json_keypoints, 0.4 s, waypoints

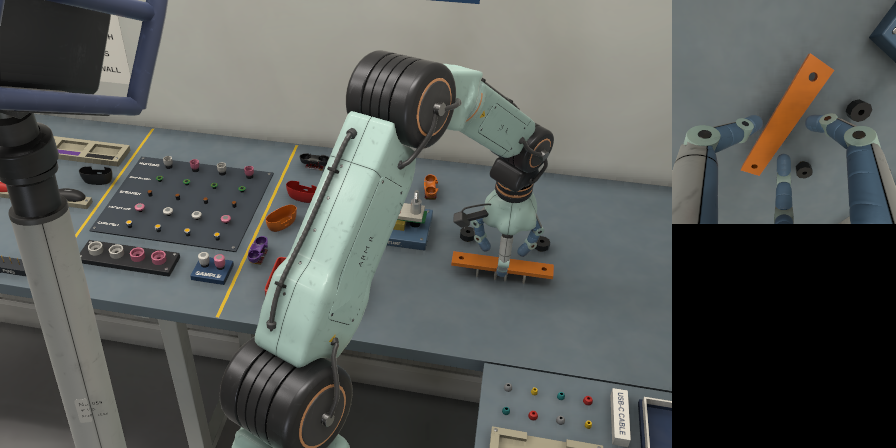R 359 -397 49, 7 -3 -100, 94 -33 7, 56, tips 0 -36 146, 31 18 146, -31 18 147. Base. Camera -628 -8 1002, 76 -7 -65, -12 -99 -2
{"arm": {"points": [350.5, -394.0, 169.0, 323.0, -384.7, 46.5, 394.4, -409.7, 52.1], "thumb": [0.0, -35.9, 146.1], "index": [31.0, 18.1, 146.5], "middle": [-31.2, 17.8, 146.8]}, "base": [0.0, 0.0, 0.000]}

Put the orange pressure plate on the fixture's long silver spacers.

{"arm": {"points": [350.3, -394.1, 156.6, 322.7, -384.7, 34.2, 394.2, -409.8, 39.7], "index": [30.6, 18.0, 146.4], "middle": [-31.0, 17.7, 146.7]}, "base": [0.1, 0.0, 0.000]}
